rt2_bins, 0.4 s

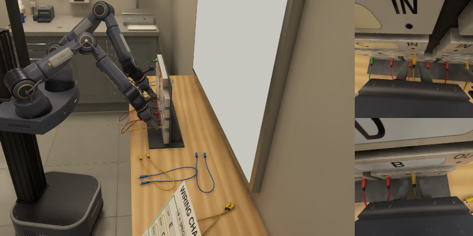R 632 -2 68, 54 14 -83, 26 -97 0, 30. L 579 191 142, 51 22 -83, 24 -96 -11, 30. Base. Camera 864 -1388 950, -8 86 -51, 99 11 4

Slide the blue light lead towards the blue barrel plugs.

0 98 121 150 128 128 128 186 86 114 161 121 127 128 186 128 128 128
